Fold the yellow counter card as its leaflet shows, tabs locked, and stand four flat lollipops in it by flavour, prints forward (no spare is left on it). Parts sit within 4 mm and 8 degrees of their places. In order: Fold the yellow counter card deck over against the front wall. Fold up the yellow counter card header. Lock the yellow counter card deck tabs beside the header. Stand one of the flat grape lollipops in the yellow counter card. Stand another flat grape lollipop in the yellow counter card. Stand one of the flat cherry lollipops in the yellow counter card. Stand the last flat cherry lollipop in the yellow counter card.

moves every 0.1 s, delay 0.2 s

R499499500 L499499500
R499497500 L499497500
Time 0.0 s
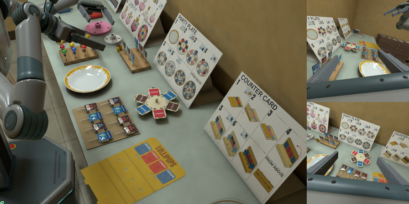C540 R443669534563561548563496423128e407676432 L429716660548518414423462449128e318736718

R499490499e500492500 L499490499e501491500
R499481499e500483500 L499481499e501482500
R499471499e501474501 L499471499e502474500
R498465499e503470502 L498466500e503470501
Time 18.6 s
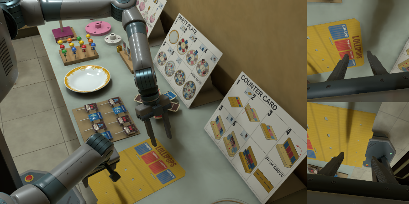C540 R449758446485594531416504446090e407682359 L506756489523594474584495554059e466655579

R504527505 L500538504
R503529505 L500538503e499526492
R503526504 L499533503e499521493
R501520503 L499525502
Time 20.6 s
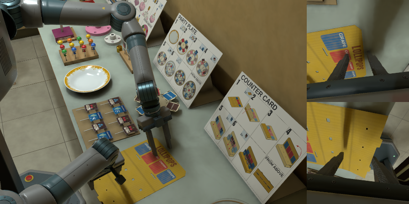C540 R453765450486594532417506445093e411686363 L507772490522594473584496554058e465666577

hold
R506494505
hold
R502499502501501499500
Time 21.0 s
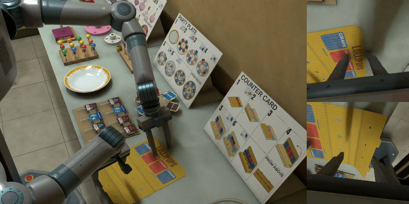C540 R457757453485594531417505445091e415682366 L507772490522594473584496554059e466666577

hold
R493500497501501499479
R479499488
R470508482501500498488e472500476
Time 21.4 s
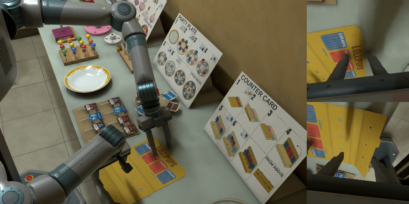C540 R458757453485594531417505445091e415682366 L507772490522594473584496554059e466666577

R469523481502500497500e468507477
R476536486502500497500e474514485
R487541493502500497500
R498534499 L498510501
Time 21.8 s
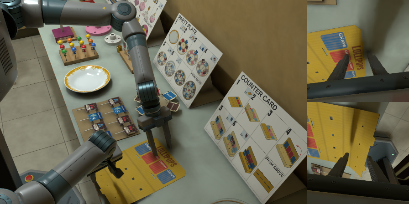C540 R451759448487594532417507445060e408682360 L507772490522594473584496554059e466666577

R507521505
R511505508500500500500
R510491507499500502500
R509481505498500503500
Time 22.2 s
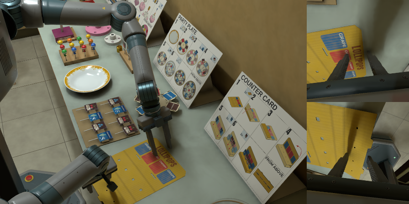C540 R448770447489594534417510446060e405688359 L507772490522594473584496554059e465666577

R508474506497500504500
R511472507497500505500
R514472509496500506500
R517475511497500505500
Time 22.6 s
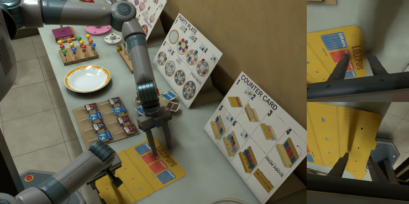C540 R451767449487594532417507445060e409686362 L507772490522594473584496554058e465666577

R521478513
R519488512499500501478
R513502509
R507516504500500500470
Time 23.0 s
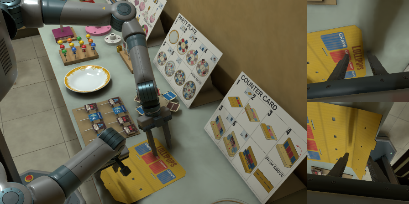C540 R456758452481594529416500445061e416683367 L507772490522594473584496554058e465666577

R502524502e502510507
R501522501
R500514501
hold
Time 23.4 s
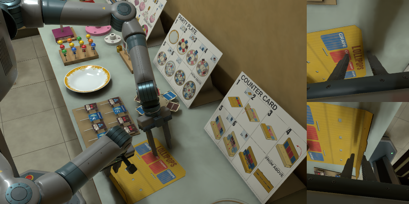C540 R459761454481594529416500445023e418684370 L507772490522594473584496554058e465666577

hold
R500500500500500500477
R500500500
hold
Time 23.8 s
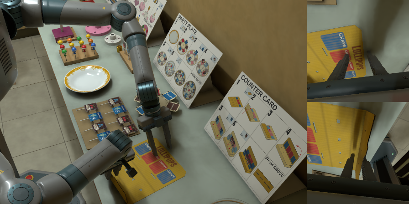C540 R459765454481594529416500445023e418685371 L507772490522594473584496554058e465666577

hold
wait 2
R505494503497500504500
R509488506494500509500
R516482510492500512500
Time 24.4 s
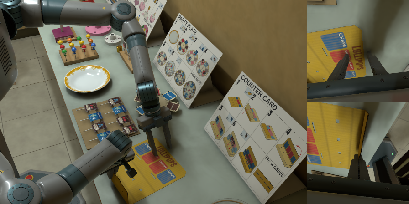C540 R459765454481594528416499445002e418685371 L507772490522594473584496554058e465666577

R523480515493500511500
R529483519495501507500
R533487521498501503500
R526488517499501500500
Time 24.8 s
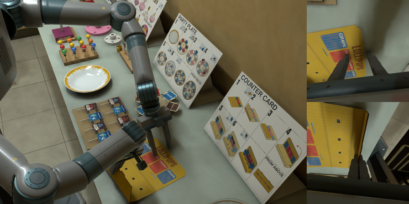C540 R462760456466592519418481445002e427683380 L507772490522594473584496554058e465666577

R517483512
R513470509502501495500
R512459508505501492500e500479490
R510458507506501490500
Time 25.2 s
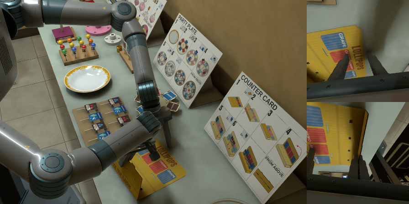C540 R469755461463591517419478446002e434680390 L507772490522594473584496554058e465666577

R505468504506500490500
R493496496504500492500
R481524489503500495500
R471545482
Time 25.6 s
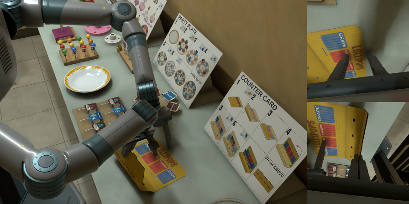C540 R472744462472593523417489445002e433674386 L507772490522594473584496554058e465666577

R469552481
R475543485
R484529491500500500540
R491515496500500500540e495505496
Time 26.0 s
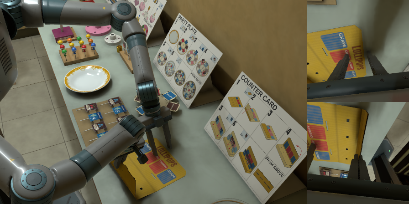C540 R464757457475594525417493445002e426680378 L507772490522594473584496554058e465666577

R496508499500500500540
R499502499500500500540
R500500500500500500540
R500499500500500500540
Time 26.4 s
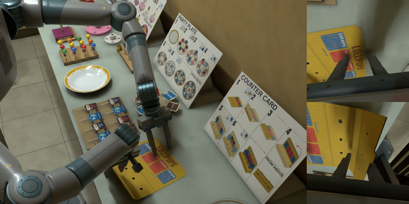C540 R461762455476594525417493445062e423684375 L507772490522594473584496554058e465666577

R500499500500500500537
hold
R500502500
R499512500500500499500
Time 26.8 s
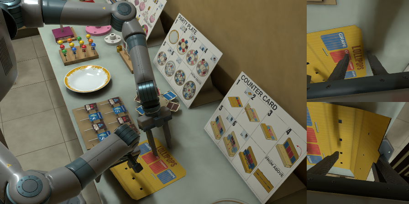C540 R461762455476594525417493445124e423684375 L507772490522594473584496554058e465666577

R499524500501500498500 L497508501501500500500
R498530499 L498499501499500503500
R499529499 L498489501497500507500
R499519500 L493485498496500508500
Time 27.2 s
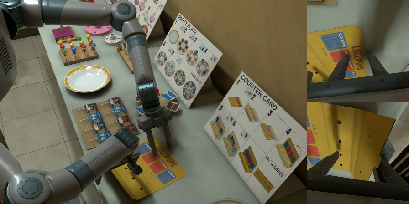C540 R461767455477594525417494445124e422685375 L507772490522594473584497554058e465666577

L489481495496500507500
R498506500 L485473492496500506500
L484463490496500505500e501481505
L478452486496500506500
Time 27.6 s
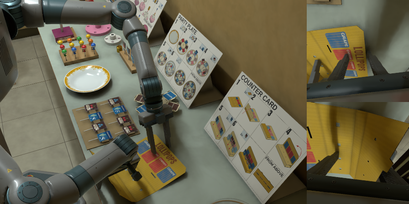C540 R461772455478594527417496445123e421689375 L505768489514594469584506554059e465665579

L469447480496500506500
L461451475496500507500
L456461472494501509488
L462478476493501512500
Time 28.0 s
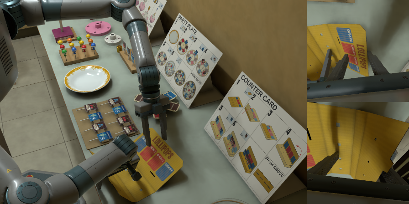C540 R461772455479594527417497445122e420689375 L500752486510593466583511555062e465657582

L472494483491501514500
L485500491493501511500
hold
hold
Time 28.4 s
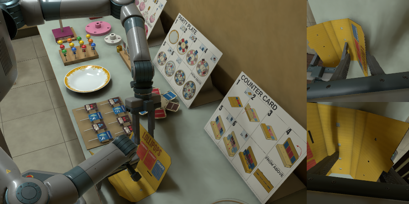C540 R461772455479594527417497445123e420689375 L489745478499591459581525553050e465655582

L498500500499500501460
L499500500499500500460
L499500500500500500460
L500500500500500500486e501498496
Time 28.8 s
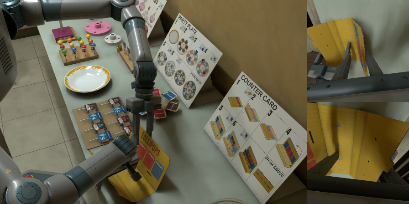C540 R461772455479594527417497445123e420689375 L487746477496590456580529552029e465658583

hold
hold
hold
hold
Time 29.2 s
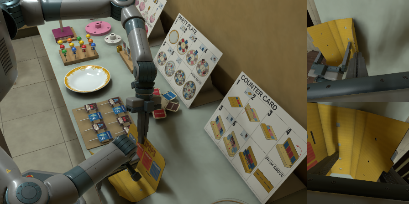C540 R461772455479594527417497445123e420689375 L487746477495590456580530552001e465657583

R499485501500500501472 L499505501
R499465501501500499460 L499508500
R499444501502500497460e500472487 L498509501
R497434499502500496468e497466482
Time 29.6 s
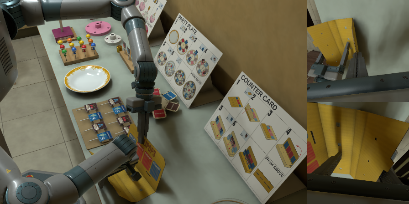C540 R461771455479594527417497445090e420689375 L487746477495589456580530552001e465657583

R489436494503500496500
R480443488503500496500
R465462478503500496500
R452483470502500497500
